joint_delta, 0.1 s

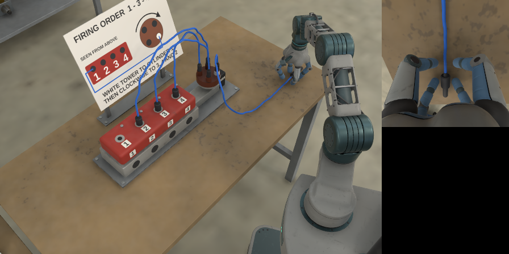R joints 93 -25 54 66 0 61 4, 235 -632 22, 0 0 -100, 30 -96 0, 51, tips 0 -35 158, 36 0 157, 0 36 157, -35 0 157. Torso joints 574. Base. Camera 274 655 1214, 19 -59 -78, -96 -28 -2

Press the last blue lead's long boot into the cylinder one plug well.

R500501503501499495500499t500500500i498500500m500499500r501500500 B500500500
